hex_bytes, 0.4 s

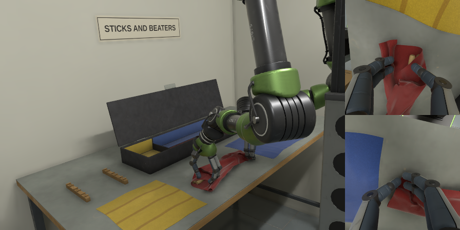R 307 478 1119, 0 100 0, -51 0 -86, 3, tips 0 -11 145, 12 9 146, -12 8 146. L 83 463 922, -3 100 2, -79 -4 61, 36, tips 0 27 146, 12 -26 147, -12 -26 147. Base. Camera 1295, -2 24 97, 100 8 0

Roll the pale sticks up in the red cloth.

800800800800800800F77800800800800800800800800800802805821800800800B60800800800800800800800800800800800800
